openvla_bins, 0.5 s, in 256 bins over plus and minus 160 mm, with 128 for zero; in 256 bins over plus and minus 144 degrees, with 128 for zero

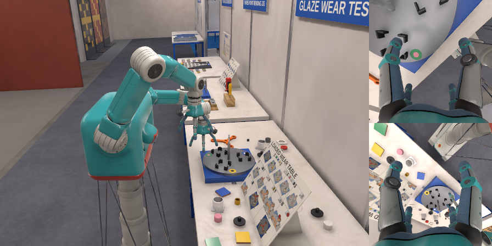R 48 33 1335, 4 92 38, 5 -39 92, 126, tips 0 -73 123, 72 0 123, 0 72 123, -72 0 123. L 106 120 1677, 4 92 38, -5 39 -92, 126, tips 0 73 123, 73 0 123, 0 -73 123, -73 0 123. Base. Camera 897, -4 -92 -38

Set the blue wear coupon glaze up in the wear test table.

129 142 134 128 128 128 255 128 128 128 128 128 128 128 128 128 128 128 128 128 142 134 128 128 128 255 128 128 128 128 128 128 128 128 128 128 128 128 128 128 128
